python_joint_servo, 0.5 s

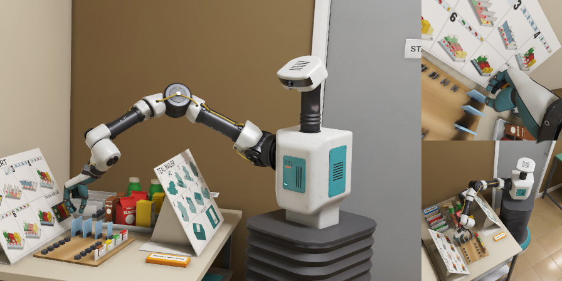R joints -40 135 71 -80 45 -108, 517 -555 955, -9 -6 -99, 48 -88 0, 14, tips 15 33 125, 24 62 125, 6 62 125, -10 40 66, -22 39 59. Torso joints 286. Base. Camera 1519 1048 1470, -70 -70 -14, -71 70 5
arm.servo_j([-0.691, 2.360, 1.241, -1.397, 0.788, -1.882])
arm.gripper.move(0.014)
arm.move_thumb(0.015, 0.033, 0.125)
arm.move_index(0.024, 0.062, 0.125)
arm.move_middle(0.006, 0.062, 0.125)
arm.move_ring(-0.010, 0.040, 0.066)
arm.move_little(-0.022, 0.039, 0.059)
torso.move(0.286)
base.move(0.000, 0.000, 0.000)

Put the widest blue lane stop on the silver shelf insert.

arm.servo_j([-0.780, 2.374, 1.225, -1.403, 0.727, -1.827])
arm.move_middle(0.006, 0.061, 0.125)
arm.move_little(-0.021, 0.039, 0.059)
